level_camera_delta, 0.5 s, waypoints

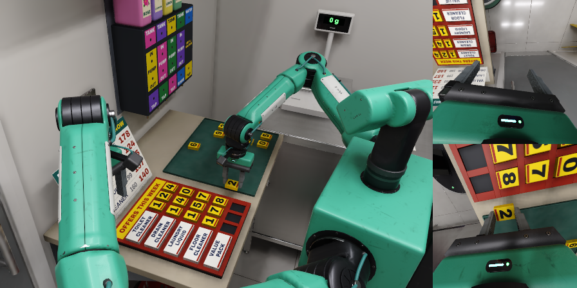R 93 767 920, 0 100 1, -94 -1 35, 43. L -209 520 529, 0 100 0, -52 0 -85, 110. Camera 1730, 3 56 83, 100 -5 0

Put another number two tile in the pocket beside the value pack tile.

R487508374499499499490 L500500499500500500500
